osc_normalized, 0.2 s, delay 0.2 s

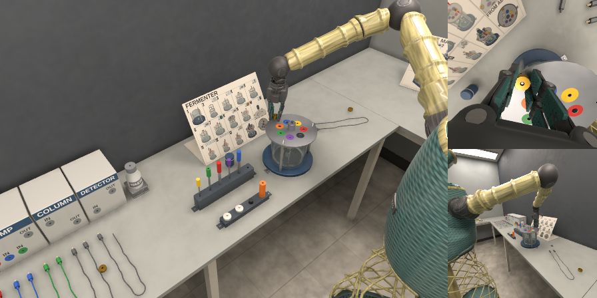R 637 -505 199, -1 0 -100, -100 -2 1, 22. Base. Camera 426 694 1112, 26 -68 -68, -94 -33 -3

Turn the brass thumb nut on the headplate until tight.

[0.003, 0.001, 0.003, -0.008, -0.003, -0.632, 0.99, 0.000, 0.000, 0.000]
